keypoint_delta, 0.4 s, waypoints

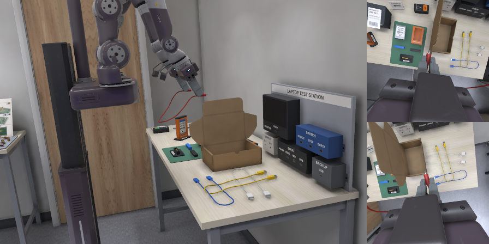R 49 182 1297, 45 89 11, 25 0 -97, 10. L -3 183 1486, 44 89 12, 24 1 -97, 10. Base. Camera 540, -2 22 97, 100 7 0

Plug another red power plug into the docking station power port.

R499500500503500490498500510 L499500500498499510503500491 B503455500
